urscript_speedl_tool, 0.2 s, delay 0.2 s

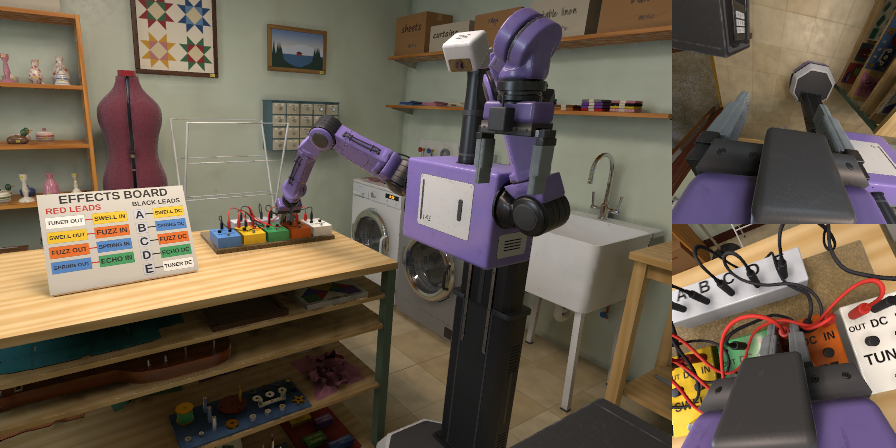R -202 473 1806, -26 74 62, 93 0 38, 17. L 280 110 707, 0 100 0, -50 0 86, 94. Base. Camera 1413, 1 26 97, 100 -3 0

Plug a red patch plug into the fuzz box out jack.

speedl(in_tool([0.019, -0.002, 0.016, 0.00, 0.00, 0.00]), a=5) # right
rq_move(207) # right
speedl(in_tool([0.000, 0.000, 0.000, 0.00, 0.00, 0.00]), a=5) # left
rq_move(0) # left
set_base([0.000, 0.000, 0.00])
